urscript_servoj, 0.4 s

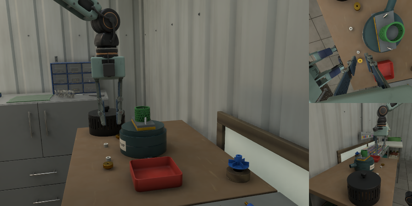R joints -1 15 19 107 -6 58 -68, 451 127 137, 1 0 -100, 100 0 1, 33. Torso joints 278. Camera 409 -653 326, 22 96 -19, 97 -23 -2
servoj([-0.0092, 0.2654, 0.3333, 1.8746, -0.1039, 1.0133, -1.1828])
rq_move(195)
set_torso([0.278])

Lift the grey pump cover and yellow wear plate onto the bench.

servoj([-0.0685, 0.3970, 0.3347, 1.5530, -0.1389, 1.2156, -1.1319])
rq_move(115)
